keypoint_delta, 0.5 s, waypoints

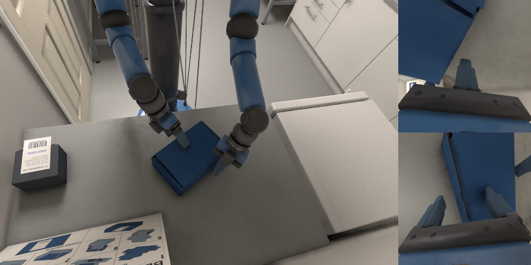R 7 676 384, 45 88 -17, 59 -43 -68, 82. L 143 687 274, -31 90 -32, 85 11 -52, 0. Base. Camera 756, 10 85 52, 99 -12 0

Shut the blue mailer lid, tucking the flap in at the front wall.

R500514500503498497497502503 L500501499 B500500499
